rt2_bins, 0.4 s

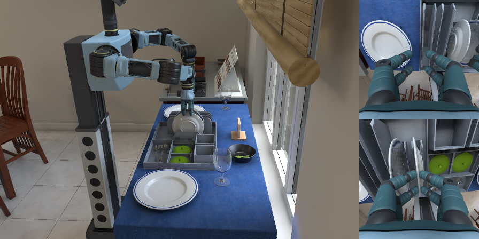R 389 42 928, -1 -7 -100, -8 -99 7, 0, tips 19 -9 127, 19 7 127, -19 9 127, -19 -6 128. L 389 220 991, 0 4 -100, 0 -100 -4, 23, tips 19 20 131, 19 -20 131, -19 -20 131, -19 20 131. Base. Camera 523 -1453 1591, -11 90 -42, 99 10 -4

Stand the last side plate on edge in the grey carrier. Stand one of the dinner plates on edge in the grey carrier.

0 128 128 128 128 128 128 245 128 125 129 128 132 129 128 133 129 128 121 131 128 128 128 128 128 128 201 128 128 128 128 128 128 128 128 128 128 128 128 128 128 128
